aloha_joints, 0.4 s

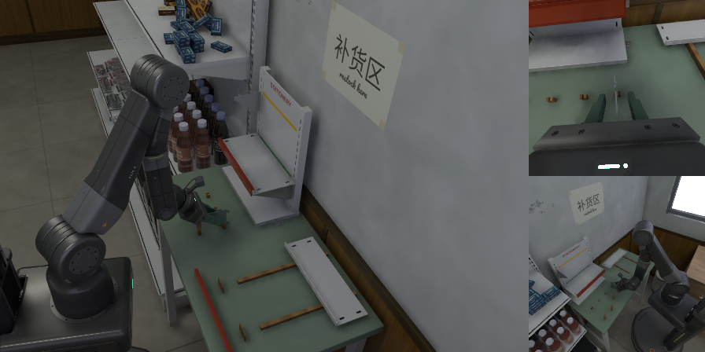R joints -35 47 128 -156 43 -3, 422 251 877, 72 16 -68, 22 -98 0, 40. Torso joints 482. Base. Camera 305 -817 1884, 19 76 -62, 98 -20 6
[-0.614, 0.826, 2.234, -2.714, 0.749, -0.047, 0.36, 0.482, 0.000, 0.000, 0.000]

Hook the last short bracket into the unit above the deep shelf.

[-0.614, 0.826, 2.234, -2.714, 0.749, -0.047, 0.00, 0.482, 0.000, 0.000, 0.000]
